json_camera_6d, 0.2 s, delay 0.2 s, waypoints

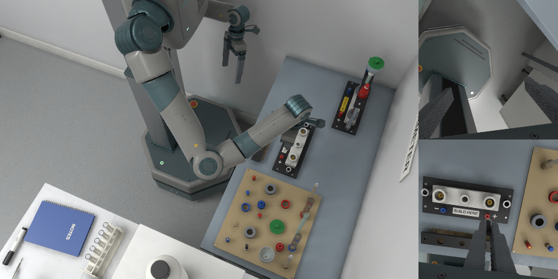R 296 16 1538, 5 44 89, -41 83 -39, 8. L 95 -293 1787, -8 74 67, 36 65 -67, 128. Base. Camera 2309, -6 -45 -89
{"right": {"position": [0.296, 0.016, 1.538], "rotation": [0.909, 0.348, -0.228, -0.413, 0.825, -0.386], "gripper": 0.008}, "left": {"position": [0.095, -0.293, 1.787], "rotation": [0.931, -0.188, 0.313, 0.357, 0.647, -0.674], "gripper": 0.128}, "base": [0.000, 0.000, 0.000]}

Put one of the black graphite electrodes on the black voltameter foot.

{"right": {"position": [0.366, -0.062, 1.583], "rotation": [0.909, 0.343, -0.236, -0.412, 0.826, -0.384], "gripper": 0.000}, "left": {"position": [0.095, -0.293, 1.787], "rotation": [0.931, -0.189, 0.312, 0.357, 0.647, -0.674], "gripper": 0.128}, "base": [0.000, 0.000, 0.000]}
